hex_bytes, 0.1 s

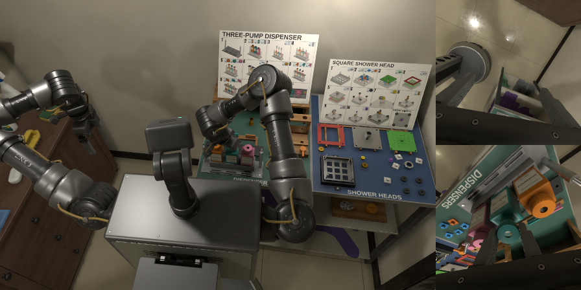R -5 1048 757, 22 91 34, -83 -1 56, 35. L -497 891 698, 0 100 0, -5 0 100, 110. Base. Camera 2057, -4 81 59, 100 6 0

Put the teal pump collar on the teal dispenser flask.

7E97FF801800800800B96800800800800800800000800800800
